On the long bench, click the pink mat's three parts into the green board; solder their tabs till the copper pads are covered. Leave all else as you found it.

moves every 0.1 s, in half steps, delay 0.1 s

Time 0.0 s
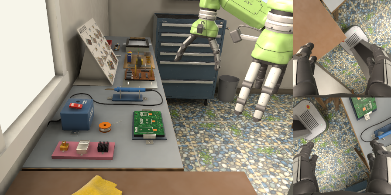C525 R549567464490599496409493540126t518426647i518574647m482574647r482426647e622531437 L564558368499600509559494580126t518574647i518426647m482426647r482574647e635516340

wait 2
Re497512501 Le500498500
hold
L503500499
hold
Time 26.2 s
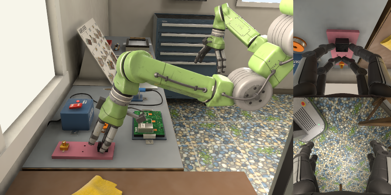C525 R583594542490599501440493579126t518426647i518574647m482574647r482426647e633559484 L469609393459591499502500400030t518523647i518476647m482492647r482506647e571566398

Lt500496499i500505499m500506498r500493498
L502496501t500480492i500528488m500528484r500472483
L502484501t500465480i500547470m500545463r500455461
L504472502501500498500t500458471i500555456m500551447r500449446
L510464508502496496500t500459472m500550448
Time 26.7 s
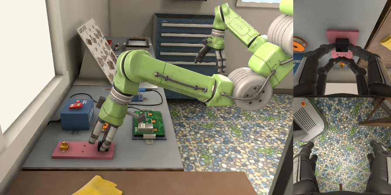C525 R583594542490599501440493579126t518426647i518574647m482574647r482426647e633559484 L469608393459591499502500400023t518519646i518480646m482495646r482504646e571566398

L518462518503488493500
L528468531505472487500m500550449
L535476542508458481500t500460474i500555456
L537484546506446479500
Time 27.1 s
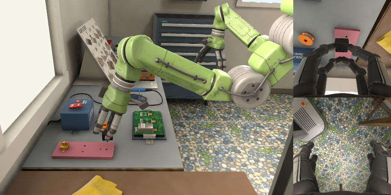C525 R583594542490599501440493579126t518426647i518574647m482574647r482426647e633559484 L473601397464593497512502401023t518518645i518479646m482495645r482504646e570564399

L537486546503438477500
L538488544499436480500
L538486544495434485500
L538488544493434491500
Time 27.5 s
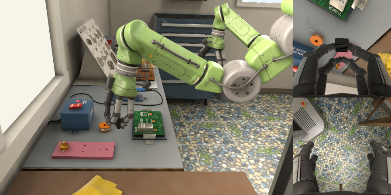C525 R583594542490599501440493579126t518426647i518574647m482574647r482426647e633559484 L481598406481597488552500415023t518518645i518479646m482495645r482504646e565561403

L539490542490434494500
L541492543487436499500
L542494545486436503500
L546498545484438507500
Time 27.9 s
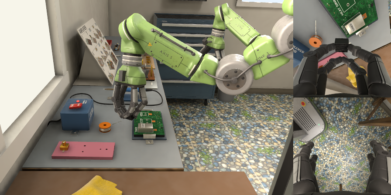C525 R583594542490599501440493579126t518426647i518574647m482574647r482426647e633559484 L490596415494597475586492449023t518518645i518479646m482495645r482504646e564559408

L548504546483442510500
L549514544484448513500
L547524539488458513500
Re500502500 L536532528493474508500e517488507
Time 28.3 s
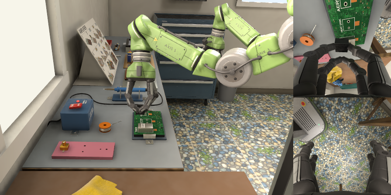C525 R583594542490599501440493579126t518426647i518574647m482574647r482426647e633559484 L500597425500593462600496491023t518518645i518479646m482495645r482504646e566555413

L521534517497488503500
L510522508
hold
hold
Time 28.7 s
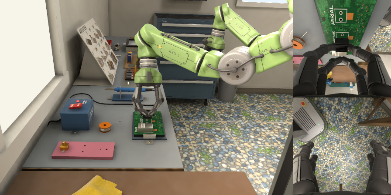C525 R583594542490599501440493579126t518426647i518574647m482574647r482426647e633559484 L505603429502591459600499504023t518518645i518479646m482495645r482504646e568555414

hold
hold
hold
L501500498
hold
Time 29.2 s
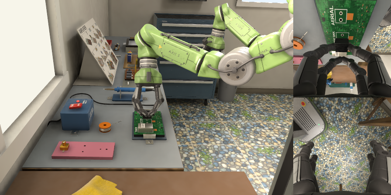C525 R583594542490599501440493579126t518426647i518574647m482574647r482426647e633559484 L505603429502591459600499504023t518518645i518479646m482495645r482504646e568555414

L501500498
hold
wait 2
L503502499499500502500
L506508502498502504500
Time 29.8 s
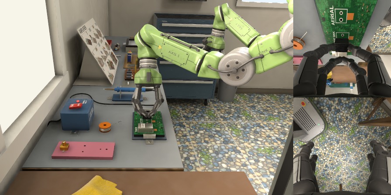C525 R583594542490599501440493579126t518426647i518574647m482574647r482426647e633559484 L505603429502591459600500504023t518518645i518479646m482495645r482504646e568555414

L506514502498502504500
L504518502
L500520500
L501524498
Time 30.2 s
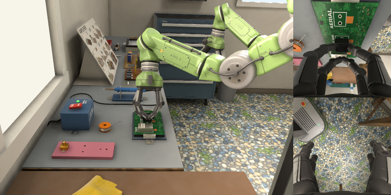C525 R583594542490599501440493579126t518426647i518574647m482574647r482426647e633559484 L505606430500591458600502503022t518518645i518479646m482495645r482504646e570557413

L502526496
L502528496
L502526496
L502526496
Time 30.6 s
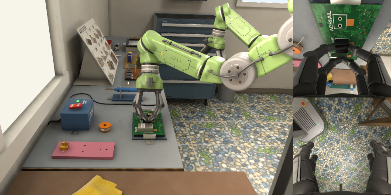C525 R583594542489599501440493579126t518426647i518574647m482574647r482426647e633559484 L505608430499591459600503503022t518518645i518480645m482495645r482504646e569558414

L502528496
hold
L502528496t501460474i500554458
hold
L503530497
hold
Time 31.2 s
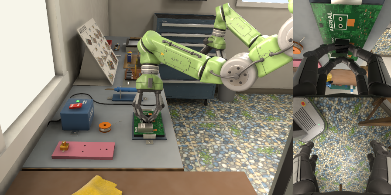C525 R584594542489599501440492579126t518426647i518574647m482574647r482426647e633559484 L505609430498591460600503503022t518519644i518480644m482495645r482504646e569559413

hold
L501514498498500499500t501468483i500545473m500543465r500456463
L501502498500500500500t500488496i500518494m500517491r500482491
L501500498t500501500i500501500m500500501r500500501
Lt500501500i500499500m500499500r500501500
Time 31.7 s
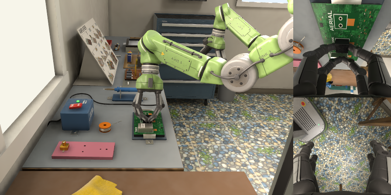C525 R583594542490599501440493580126t518426647i518574647m482574647r482426647e633559484 L505608430498592461600503503024t518520645i518480645m482494646r482505647e570559413

Lt500501499m500499499r500501499
L503498499t500501500i500499500m500499499r500501499
L503486499t500505500i500495500m500494499r500506499
L501474498t500511501i500490500m500485500r500514499
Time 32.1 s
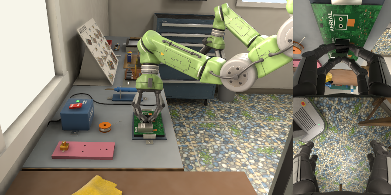C525 R583594542490599501440493580126t518426647i518574647m482574647r482426647e633559484 L505608430498592460600503503029t518523645i518477646m482492646r482507647e570559413

L492466493500502500500i500491501m500482501r500519500
L480462485501506498500t500504502i500496501
L460466475503520493500t501499501i500501500
L445476465505534487500t501497501i500504500m500497500r500504500
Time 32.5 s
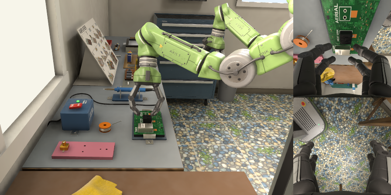C525 R583594542490599501440493579126t518426647i518574647m482574647r482426647e633559484 L502601428498592461600502499047t518532646i518469646m482475647r482525647e569556413

L437486459508544486500t500496500
L436494456510552487500
L436498456511556489500
L438498457510558491500t500499500
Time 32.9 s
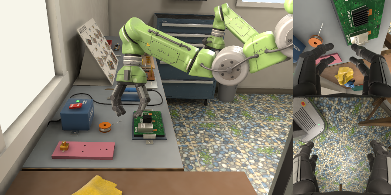C525 R583594542490599501440493579126t518426647i518574647m482574647r482426647e633559484 L488598419495594467594493465040t518528647i518473646m482473647r482527647e562554412

L439498460511560494500
L441498460510560497500
L441498459510560502500
L439496460508558506500
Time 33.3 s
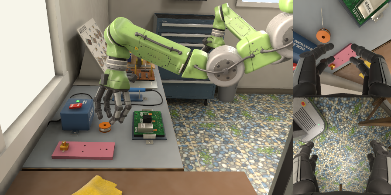C525 R583594542490599501440493579126t518426647i518574647m482574647r482426647e633559484 L474598411488597478569493428039t518527647i518473646m482473647r482528647e556553408

L437496459507558509500
L435494458505558515500
L432494455501554518500
L428494455499550519500
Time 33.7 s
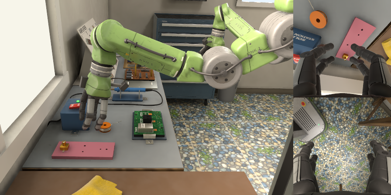C525 R583594542490599501440493579126t518426647i518574647m482574647r482426647e633559484 L460598403474596491533500406039t518527647i518473646m482473647r482528647e552553403

L427498457498544521500
L432506459496536520500
L451518471497520514500
L470526483500508506500
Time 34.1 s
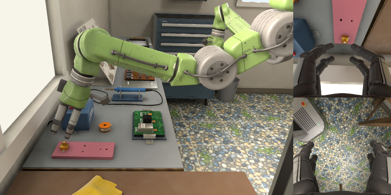C525 R583594542490599501440493579126t518426647i518574647m482574647r482426647e633559484 L444598394461592499504500400039t518527647i518473646m482473647r482528647e546551398

L488518493499502502500
L499506497499500502500
hold
hold
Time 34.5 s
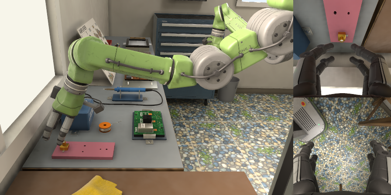C525 R583594542490599501440493579126t518426647i518574647m482574647r482426647e633559484 L441602392459591499502500400039t518527647i518473646m482473647r482528647e543551397

hold
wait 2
L501498503
hold
hold
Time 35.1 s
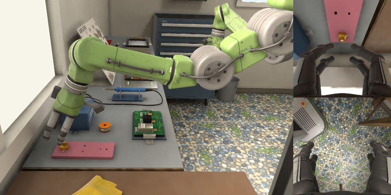C525 R583594542490599501440493579126t518426647i518574647m482574647r482426647e633559484 L441602393459591499502500400039t518527647i518473646m482473647r482528647e544551397

hold
L502514501t500495500i500504500m500504500r500495500
L502530501t500489497i500516496m500517495r500484496
L504536502t500498500i500501500m500502500r500498500
L502528501t500495499i500507499m500507498r500493498
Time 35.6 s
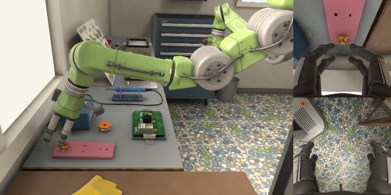C525 R583594542490599501440493579126t518426647i518574647m482574647r482426647e633559484 L441605393459591499503500400028t518522646i518478646m482478646r482522646e544551397

L502518501t500503502i500496502m500495502r500504502
Lt500502501
L503498499i500496501
hold
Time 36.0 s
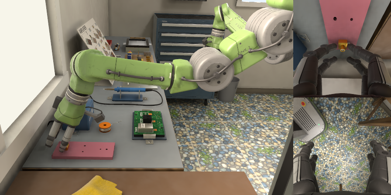C525 R583594542490599501440493579126t518426647i518574647m482574647r482426647e633559484 L441609393459591499503500400027t518522647i518479646m482479646r482521646e544552397

Lr500501500
hold
Lt500495500i500505500m500505500r500495500
L502500501
L502502501t500495500i500505500m500505500r500495500
Lt500495500i500505500m500505500r500495500
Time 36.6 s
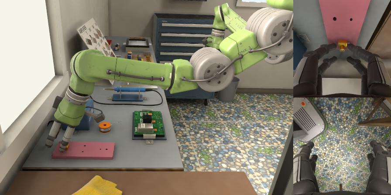C525 R583594542490599501440493579126t518426647i518574647m482574647r482426647e633559484 L441609393459591499503500400023t518519647i518481647m482481647r482519647e544552397

Lt500495500i500505500m500505500r500495500
Lt500500499i500501500m500505500r500495500
Li500500499m500505500r500495500
Lm500505500r500495500
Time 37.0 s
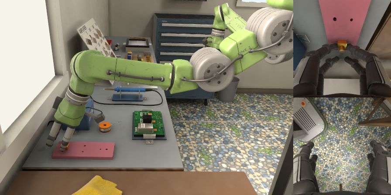C525 R583594542490599501440493579126t518426647i518574647m482574647r482426647e633559484 L441609393459591499503500400018t518516647i518483647m482487647r482513647e544552397

Lm500505500r500494500
Lt500501500m500505500r500494500
Lr500497499
Lt500484494i500524490m500523487r500477487
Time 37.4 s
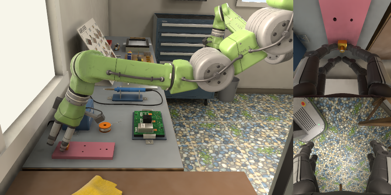C525 R583594542490599501440493579126t518426647i518574647m482574647r482426647e633559484 L441610393459591499503500400019t518518646i518482646m482492647r482507647e544552397

Lt500468482i500544472m500541467r500459467
Lt500459471i500552455m500549448r500451448
L503490499i500551456m500548450r500451450
L503478499t500461472m500548451
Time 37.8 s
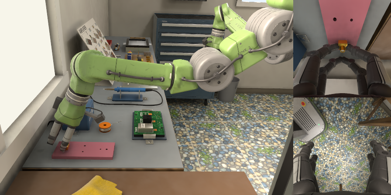C525 R583594542490599501440493579126t518426647i518574647m482574647r482426647e633559484 L441610393459591499503500400013t518515645i518486645m482496645r482504645e544552397

L511466505t500462473m500548452r500452452
L526458515502498496500
L547460528501488492500
L569470543503476486500
